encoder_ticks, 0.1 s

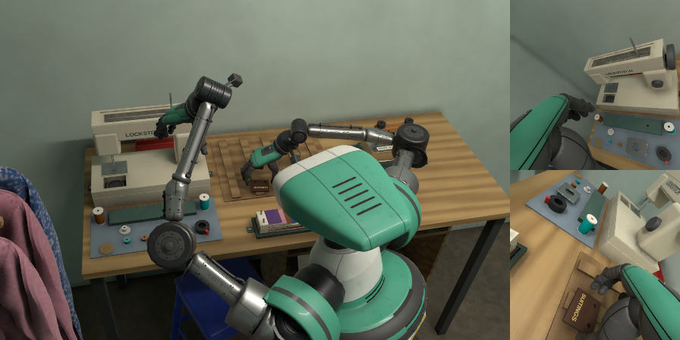R joints 107 84 -90 117 93 -52 -9, 523 -273 818, 3 -1 -100, 76 65 1, 65, tips 15 7 125, 24 87 125, 7 87 125, -10 40 66, -21 39 60. L joints 128 15 -56 79 67 -115 54, 549 26 1156, 0 0 -100, -100 0 0, 96, tips 15 12 123, 21 -106 124, 4 -106 125, -13 -107 122, -28 -104 102. Torso joints 115. Base. Camera -176 752 1986, 43 -61 -67, -80 -60 4
3265,3000,1029,3384,3111,1457,1946,65,15,7,125,24,87,125,7,87,125,-10,40,66,-21,39,60,3507,2216,1413,2949,2806,744,2667,96,15,12,123,21,-106,124,4,-106,125,-13,-107,122,-28,-104,102,115,0,0,2048

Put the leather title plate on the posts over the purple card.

3250,2999,1022,3384,3100,1477,1945,65,15,7,125,24,87,125,6,87,125,-10,40,66,-21,39,60,3507,2216,1413,2950,2806,744,2667,96,15,12,123,21,-106,124,4,-106,125,-13,-107,122,-28,-104,102,115,0,0,2048
